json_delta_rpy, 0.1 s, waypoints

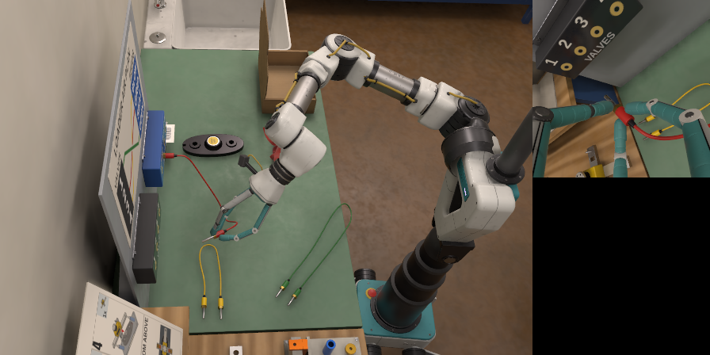R 659 159 249, 61 39 -69, -58 -37 -73, 15, tips 0 -18 200, 11 5 200, -11 5 200. Camera 591 759 1314, -3 -59 -81, -100 -6 7

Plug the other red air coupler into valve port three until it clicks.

{"arm": {"position": {"x": 32.9, "y": -5.1, "z": 11.6}, "rotation": {"roll": -0.6, "pitch": 0.0, "yaw": -14.8}, "grip": 0.00, "thumb": {"thumb_x": 0.0, "thumb_y": -0.1, "thumb_z": -0.7}, "index": {"index_x": -10.1, "index_y": -1.2, "index_z": -3.1}, "middle": {"middle_x": 9.9, "middle_y": -0.7, "middle_z": -2.9}}}
